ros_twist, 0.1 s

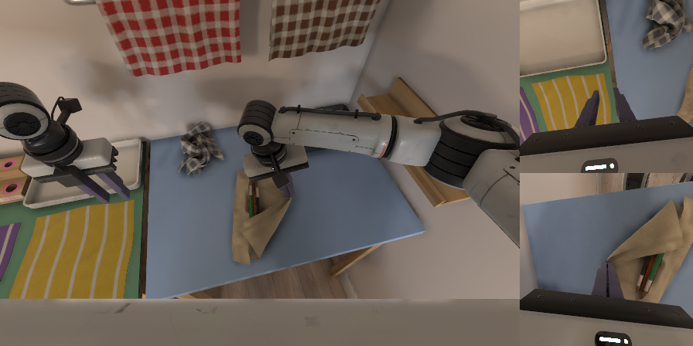R 440 -77 50, 3 -31 -95, -10 95 -31, 2. L 399 338 102, 4 1 -100, 22 -98 0, 34. Base. Head 0 56. Camera 141 0 574, 56 0 -83, 0 -100 0

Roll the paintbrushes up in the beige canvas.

right_twist: {linear: {x: -0.001, y: -0.037, z: -0.050}, angular: {x: 0.00, y: 0.00, z: 0.00}}
right_gripper: {position: 0.000}
left_twist: {linear: {x: 0.000, y: 0.000, z: 0.000}, angular: {x: 0.00, y: 0.00, z: 0.00}}
left_gripper: {position: 0.034}
cmd_vel: {linear: {x: 0.000, y: 0.000}, angular: {z: 0.00}}
head: {pan: 0.00, tilt: 0.00}
